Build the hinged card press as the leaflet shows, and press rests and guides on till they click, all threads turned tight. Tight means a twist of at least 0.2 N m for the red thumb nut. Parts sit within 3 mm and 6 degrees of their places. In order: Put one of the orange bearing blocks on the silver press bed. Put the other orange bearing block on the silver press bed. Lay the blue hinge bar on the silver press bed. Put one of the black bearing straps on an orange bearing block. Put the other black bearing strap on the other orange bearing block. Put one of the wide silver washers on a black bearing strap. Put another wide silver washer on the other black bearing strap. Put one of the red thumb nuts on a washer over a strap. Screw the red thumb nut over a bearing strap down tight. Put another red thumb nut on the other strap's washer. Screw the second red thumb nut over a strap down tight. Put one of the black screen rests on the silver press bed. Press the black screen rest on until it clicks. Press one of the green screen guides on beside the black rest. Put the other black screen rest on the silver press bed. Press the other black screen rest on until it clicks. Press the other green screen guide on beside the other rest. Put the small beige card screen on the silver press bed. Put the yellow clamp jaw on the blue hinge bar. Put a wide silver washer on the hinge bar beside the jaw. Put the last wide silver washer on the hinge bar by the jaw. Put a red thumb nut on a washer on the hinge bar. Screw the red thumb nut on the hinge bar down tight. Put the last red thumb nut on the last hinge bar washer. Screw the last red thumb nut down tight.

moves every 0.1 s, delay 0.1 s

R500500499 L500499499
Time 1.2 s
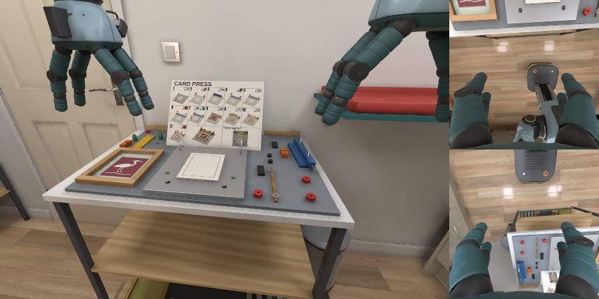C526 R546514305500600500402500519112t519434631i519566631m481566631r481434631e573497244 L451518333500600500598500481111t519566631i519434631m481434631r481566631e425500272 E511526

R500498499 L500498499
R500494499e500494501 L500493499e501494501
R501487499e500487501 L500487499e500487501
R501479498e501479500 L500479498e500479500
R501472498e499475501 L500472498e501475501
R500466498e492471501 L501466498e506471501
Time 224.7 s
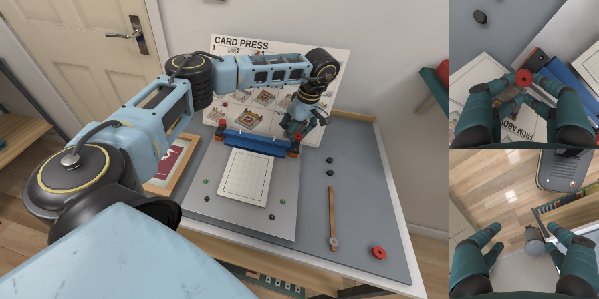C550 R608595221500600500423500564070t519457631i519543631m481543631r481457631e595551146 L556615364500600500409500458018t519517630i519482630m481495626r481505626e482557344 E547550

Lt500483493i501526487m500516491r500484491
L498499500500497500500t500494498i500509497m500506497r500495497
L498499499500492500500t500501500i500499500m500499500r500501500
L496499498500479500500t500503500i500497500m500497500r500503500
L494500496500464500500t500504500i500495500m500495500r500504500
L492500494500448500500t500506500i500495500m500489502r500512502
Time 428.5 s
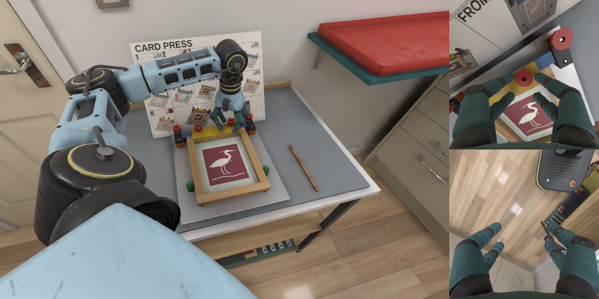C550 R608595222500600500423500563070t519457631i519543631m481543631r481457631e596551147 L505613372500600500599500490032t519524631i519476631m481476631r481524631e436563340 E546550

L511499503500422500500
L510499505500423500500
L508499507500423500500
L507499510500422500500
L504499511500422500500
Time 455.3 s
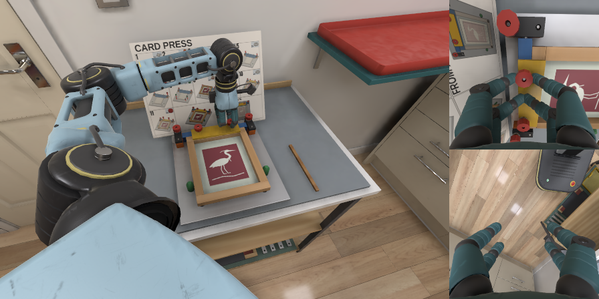C550 R608595222500600500423500563070t519457631i519543631m481543631r481457631e596551147 L501613376500600500519500402017t519517630i519483630m481495626r481505627e434561339 E546550

L499499506500544500500
L500499506500544500500
L501499506500544500500
L502499506500545500500
L503499506500545500500
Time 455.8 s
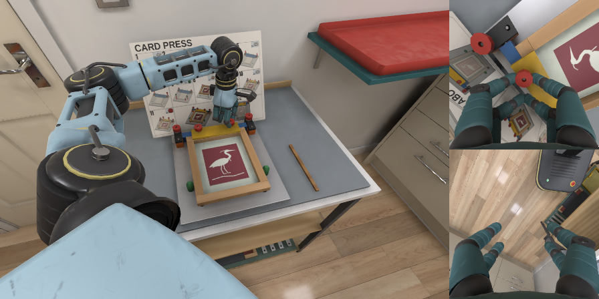C550 R608595222500600500423500563070t519457631i519543631m481543631r481457631e596551147 L501613378500600500460500408017t519517630i519483630m481495626r481505627e435561339 E546550

L503499505500543500500
L502499503500531500500
L501499502500518500500
hold
hold
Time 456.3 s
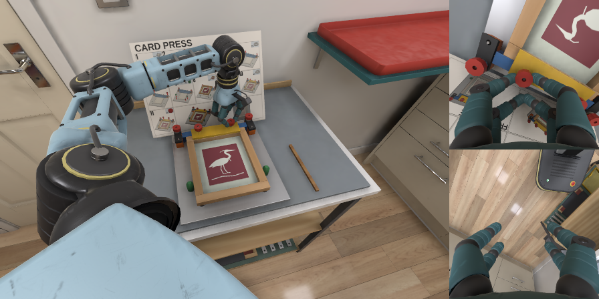C550 R608595222500600500423500563070t519457631i519543631m481543631r481457631e596551147 L502613380500600500425500434017t519517630i519483630m481495626r481505627e437562340 E546550

hold
hold
L499499499500498500500t499476488i500538476m500527481r500473480
L498499498500492500500t500491497i500515495m500510495r500490495
L497499496500479500500t500501500i500499500m500499500r500501500
L496499494500465500500t500503500i500497500m500497500r500503500
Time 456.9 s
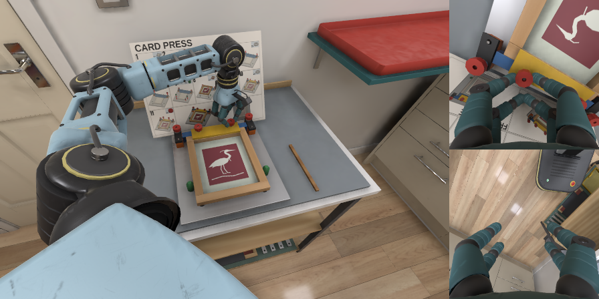C550 R608595222500600500423500563070t519457631i519543631m481543631r481457631e596551147 L502613380500600500427500431019t519518630i519482631m481495627r481505627e437562340 E546550

L495499492500451500500t500504500i500495500m500496500r500504500
L495499490500440500500t500506500i500494500m500488502r500512502
L496499489500434499500t499506501m500487503r500513503
L499499488500431499500t499502501i500499500m500488503r500512503
L501499489500430499500m500492502r500508502
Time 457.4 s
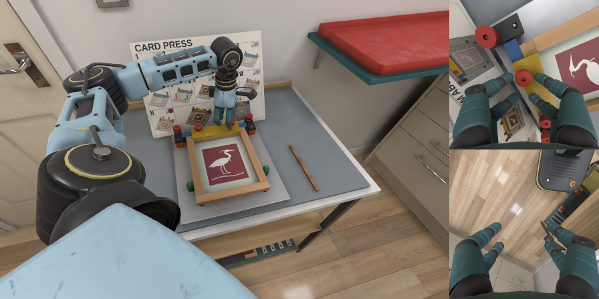C550 R608595222500600500423500563070t519457631i519543631m481543631r481457631e596551147 L501613377500600500499500400034t519525631i519475631m481481630r481519630e434561339 E546550

L503499489500430500500i500501500
L504499490500430500500
L506499490500430500500
L508499492500430500500m500499500r500501500
L509499493500433500500
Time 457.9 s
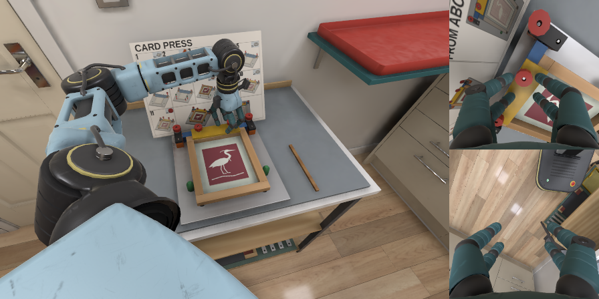C550 R608595222500600500423500563070t519457631i519543631m481543631r481457631e596551147 L502613373500600500575500434032t518524631i519476631m481477631r481523631e434561339 E546550

L507500496500451500500
hold
L501500499500488500500
hold
L499499499
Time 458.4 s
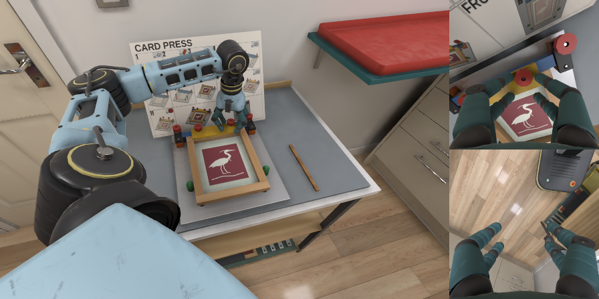C550 R608595222500600500423500563070t519457631i519543631m481543631r481457631e596551147 L505613372500600500598500480032t518524631i519476631m481476631r481524631e436563339 E546550

hold
hold
Le500495501
Le499491501
Le498487501
Le498486501
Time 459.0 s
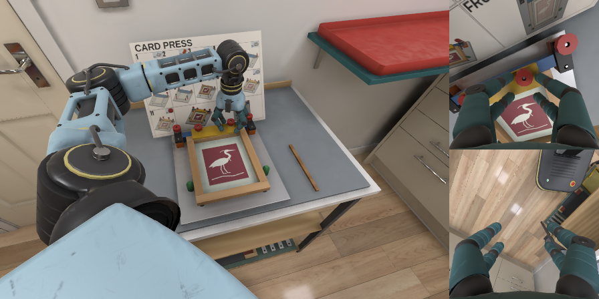C550 R608595222500600500423500563070t519457631i519543631m481543631r481457631e596551147 L505613372500600500598500481032t518524631i519476631m481476631r481524631e435562340 E546550

Le500484502
Le500484502
Lt500495500i500505500m500504500r500495500e500484502
L499499499500503499500t500494499i500506499m500505499r500494499
L498499500500507499500t500487495i500520493m500519493r500480493
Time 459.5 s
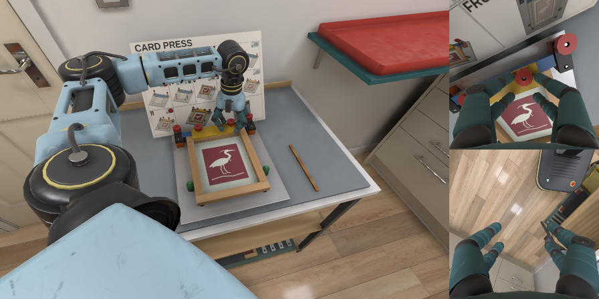C550 R608595222500600500423500563070t519457631i519543631m481543631r481457631e596551147 L505613372500600500598500481027t518522631i519478631m481478631r481522631e435556340 E546550

L496499500500519500500t500495500i500499500m500504500r500496500
L494499501500532500500t500502501i500499501m500501502r500499502
L493499502500540500500m500498503r500502503
L493500503500543500500m500501502
L494500504500543500500t500485495i500521492m500518492r500482492
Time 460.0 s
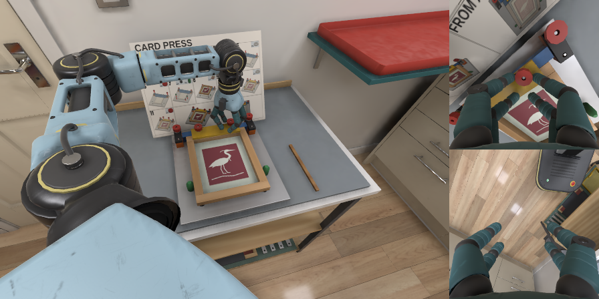C550 R608595222500600500423500563070t519457631i519543631m481543631r481457631e596551147 L503613373500600500586500449025t519520631i519479631m481485631r481514631e434554340 E546550

L495500504500542500500t500472486i500538478m500534478r500466477
L495499505500542500500t500466480i500546466m500540467r500460466
L496499505500542500500t500468481m500533471r500466471
L496499506500542500500m500533472r500467472
L497499506500541500500
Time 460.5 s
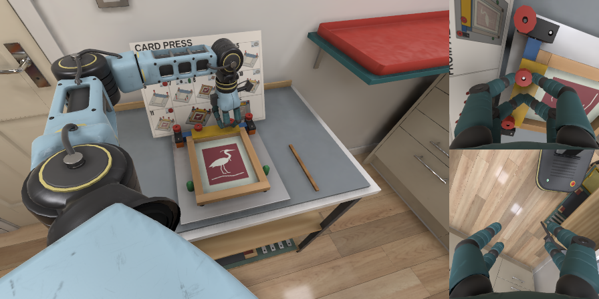C550 R608595222500600500423500563070t519457631i519543631m481543631r481457631e596551147 L501613374500600500545500411018t520516630i519482631m481495627r481504627e433554339 E546550

L498499505500535500500
L499499504500527500500
L500499503500520499500
L500499502500516499500
L500499499500496500500
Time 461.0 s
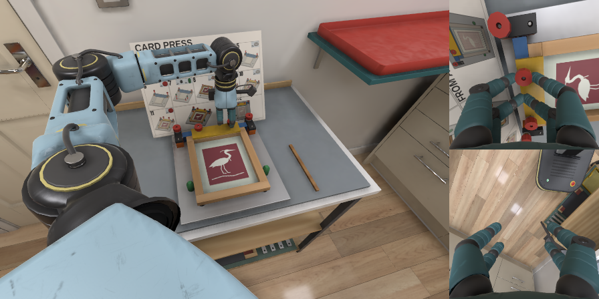C550 R608595222500600500423500563070t519457631i519543631m481543631r481457631e596551147 L501613376500600500507500400018t520516630i519482631m481495627r481504627e434555340 E546550

hold
hold
hold
hold
L499498499t499481492i501529485m500520487r500480487
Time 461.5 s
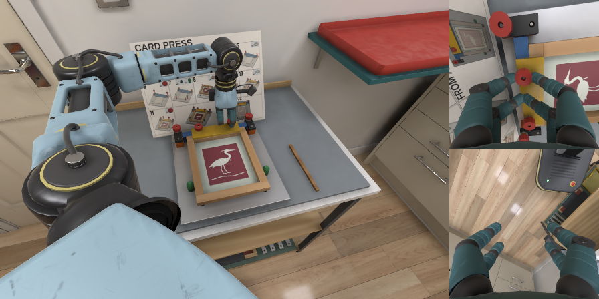C550 R608595222500600500423500563070t519457631i519543631m481543631r481457631e596551147 L501613376499600500512500401018t520516630i519482631m481495627r481504627e434555340 E546550

L499495499t500498499i500503499m500502499r500498499
L499493499t500502500i500498500m500498500r500502500
L499489498t500504500i500496500m500496500r500504500
L499482491500502500500t500509500i500491500m500487502r500514502
L498476482500504500500t499523500i500477499m500473503r500528503
L496473467500507500500t499521501i500479500m500470503r500531503
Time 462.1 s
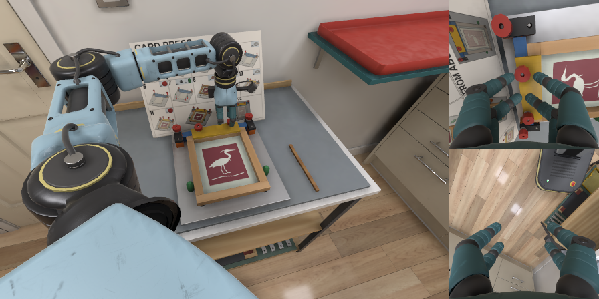C550 R608595222500600500423500563070t519457631i519543631m481543631r481457631e596551147 L500609375499600500511500401033t520525630i519475631m481486628r481513628e433554339 E546550

L494472453500510500500i500486500m500477502r500524502
L492475442500513500500t499505500i500494500m500486500
L491479437500514500500m500493500r500507500
L492482437499515500500
L492484441499514500500
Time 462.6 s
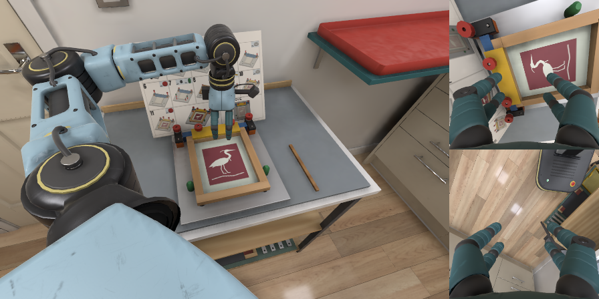C550 R608595222500600500423500563070t519457631i519543631m481543631r481457631e596551147 L498599356500600501496501400069t519543631i519457631m481458631r481542631e426552335 E546550

L493487451499512500500
L495491462499508500500
L497495476499505500500
L498497488
hold
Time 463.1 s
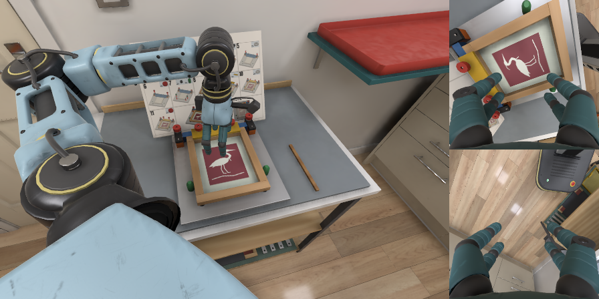C550 R608595222500600500423500563070t519457631i519543631m481543631r481457631e596551147 L496595340500600501483501401069t519543631i519457631m481457631r481543631e421550332 E546550

hold
hold
hold
hold
hold
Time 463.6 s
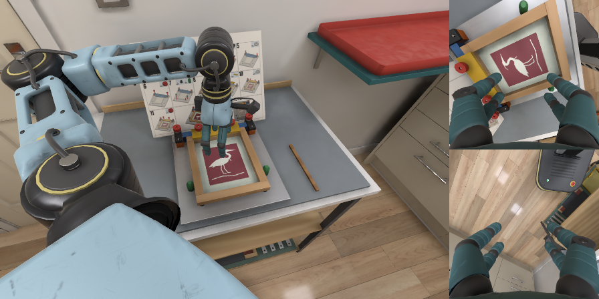C550 R608595222500600500423500563070t519457631i519543631m481543631r481457631e596551147 L496595340500600500483500402069t519543631i519457631m481457631r481543631e421550332 E546550

hold
hold
hold
hold
hold
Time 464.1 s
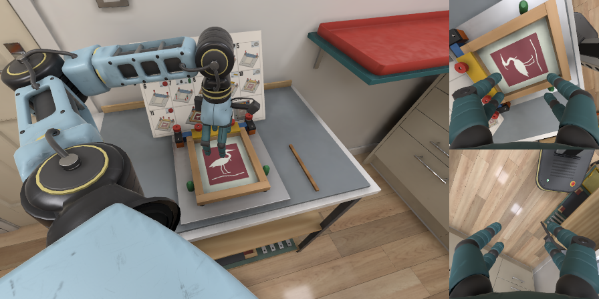C550 R608595222500600500423500563070t519457631i519543631m481543631r481457631e596551147 L496595340500600500483500402069t519543631i519457631m481457631r481543631e421550332 E546550

done
